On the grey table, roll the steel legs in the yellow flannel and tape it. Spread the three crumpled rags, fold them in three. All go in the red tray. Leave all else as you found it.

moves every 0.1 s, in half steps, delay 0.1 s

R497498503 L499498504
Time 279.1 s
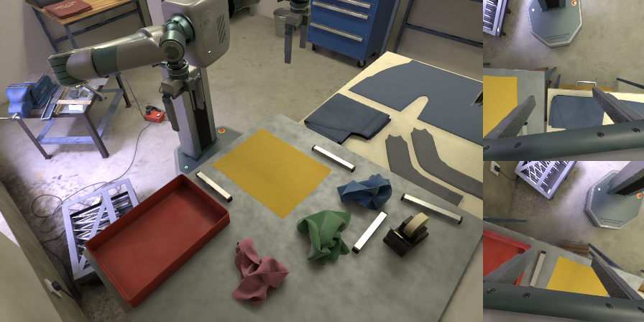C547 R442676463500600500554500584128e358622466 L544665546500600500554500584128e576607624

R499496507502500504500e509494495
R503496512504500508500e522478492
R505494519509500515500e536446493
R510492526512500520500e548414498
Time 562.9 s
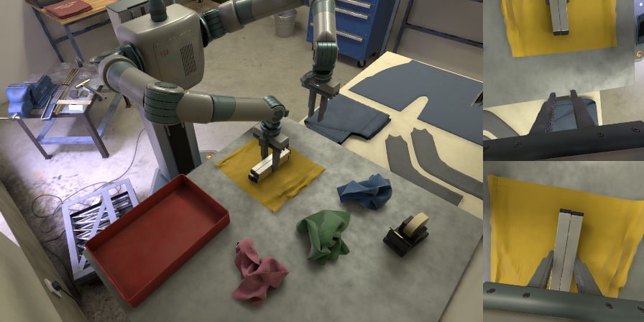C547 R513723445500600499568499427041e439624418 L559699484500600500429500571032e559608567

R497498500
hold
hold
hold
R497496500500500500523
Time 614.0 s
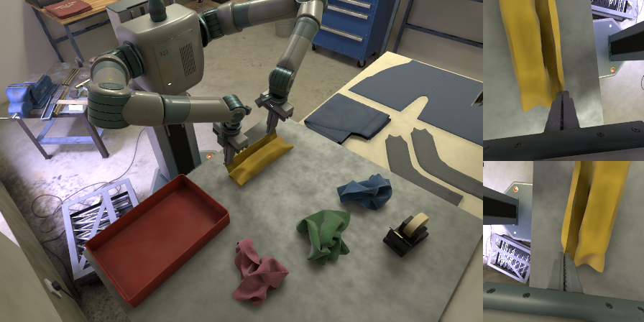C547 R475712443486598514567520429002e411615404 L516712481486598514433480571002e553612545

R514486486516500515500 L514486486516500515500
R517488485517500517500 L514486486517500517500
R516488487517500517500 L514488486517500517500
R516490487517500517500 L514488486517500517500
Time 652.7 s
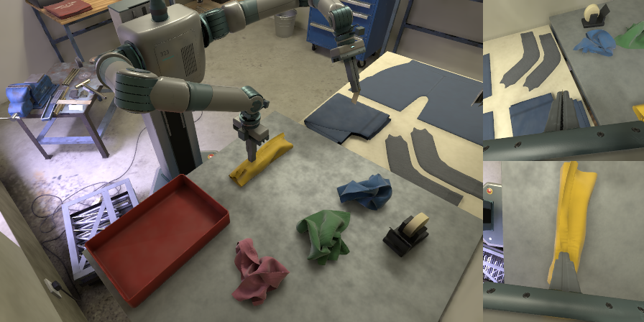C547 R496714446500600500569500427000e425611413 L598679499526582449416493446002e561628616

R489498488 B498500506
R493498489500502500500 L497498500 B499500504
R495498493500502500500
hold
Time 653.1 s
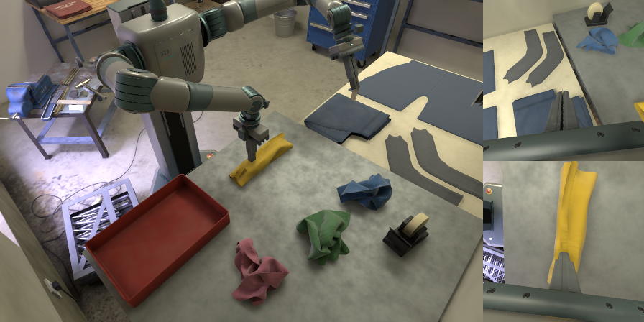C547 R496714446500600500569500427000e425611413 L598679503527582449417493445002e560628620

hold
R497498500
hold
hold
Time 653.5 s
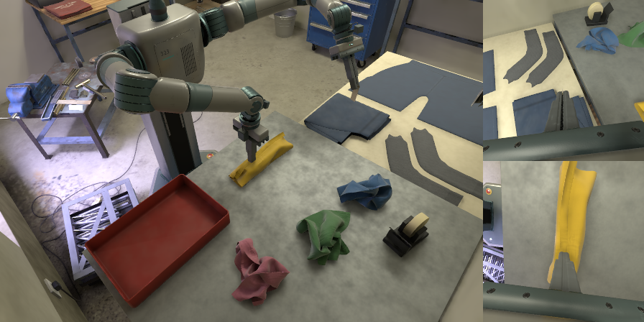C547 R496714445500600500568500427000e425611413 L598679503527582449417493445002e560628620

L488498496501504496500
L478502490499510492500
L464504484498518486500
L452506480498524480500
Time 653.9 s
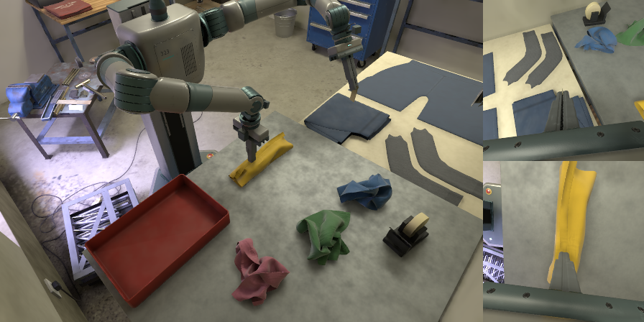C547 R496714445500600500568500427000e425611413 L596680501528581448414497449002e559629620

L446506477498528478500
L443508475497528475500
L442508474497528475500
L442508474497528475500
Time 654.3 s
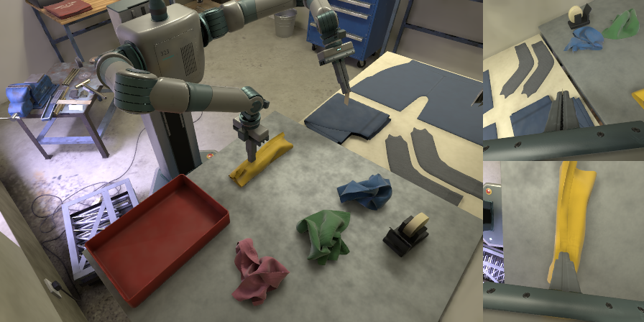C547 R496714445500600500568500427000e425611413 L588681498530576443408507461002e559630621

L442508474496530476500
L442508474496530476500e501502496
L442510474498530478500e503504497
L442508474499528476500e505504491
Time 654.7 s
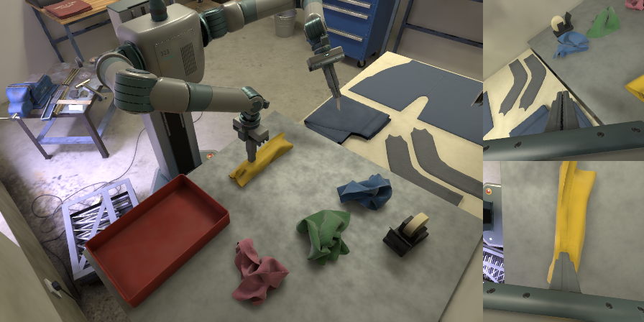C547 R496714445500600500568500427000e425611413 L579683494530571436405519476002e559632622

L440508475499528476500e505510494
L439508474497530475500e505508491
L439508474497530475500
L439508474497530475500
